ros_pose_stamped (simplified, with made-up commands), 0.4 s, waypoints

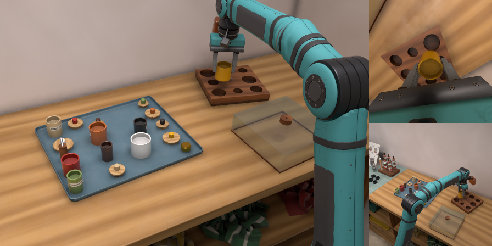R 821 134 107, 0 1 -100, 12 99 1, 54. Base. Camera -353 460 748, 80 -13 -59, -13 -99 4
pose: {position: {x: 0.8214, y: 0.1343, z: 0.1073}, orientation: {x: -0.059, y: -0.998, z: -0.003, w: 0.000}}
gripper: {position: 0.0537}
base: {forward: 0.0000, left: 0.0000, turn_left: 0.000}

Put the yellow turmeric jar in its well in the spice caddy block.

pose: {position: {x: 0.8675, y: 0.0227, z: 0.1002}, orientation: {x: -0.075, y: -0.997, z: 0.002, w: 0.001}}
gripper: {position: 0.0435}
base: {forward: -0.0001, left: -0.0001, turn_left: 0.000}
